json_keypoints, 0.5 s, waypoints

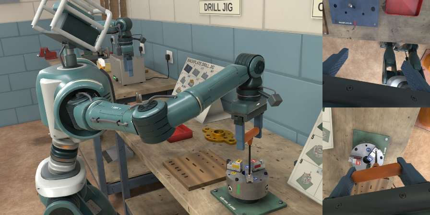R 480 -426 231, 1 1 -100, -84 -54 -1, 83. L 269 318 311, 0 0 -100, 0 -100 0, 110. Base. Camera 48 -1234 628, 22 93 -31, 97 -25 -7
{"right": {"points": [478.9, -427.4, 351.3, 523.5, -398.6, 231.9, 436.4, -454.2, 230.7]}, "left": {"points": [269.2, 318.1, 431.4, 269.5, 252.9, 311.5, 269.2, 382.9, 311.3]}, "base": [0.0, 0.0, 0.000]}

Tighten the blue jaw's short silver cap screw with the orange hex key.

{"right": {"points": [478.3, -427.1, 351.3, 517.5, -453.9, 231.6, 442.1, -398.8, 231.1]}, "left": {"points": [269.1, 318.1, 431.6, 269.4, 253.0, 311.7, 269.1, 383.0, 311.5]}, "base": [0.0, 0.1, 0.000]}
